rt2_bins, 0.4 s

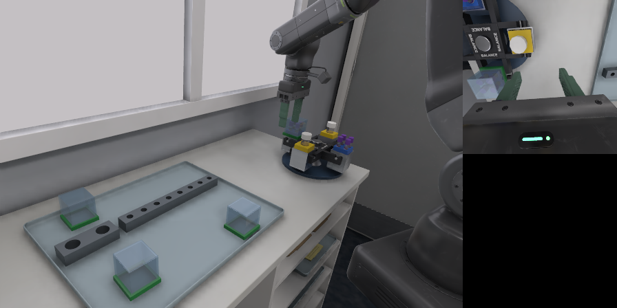R 567 28 995, 0 0 -100, -43 90 0, 66. Base. Camera -130 561 1264, 81 -41 -42, -41 -91 8

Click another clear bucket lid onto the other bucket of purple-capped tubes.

0 77 186 117 127 128 126 101 128 128 128
